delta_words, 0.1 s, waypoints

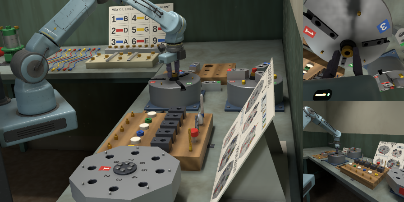R 54 503 1681, -1 100 1, 69 0 72, 34. Base. Camera 622, -3 35 94, 100 9 0

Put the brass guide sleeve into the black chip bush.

R right 0 tipaway 0 open 2 B500500500
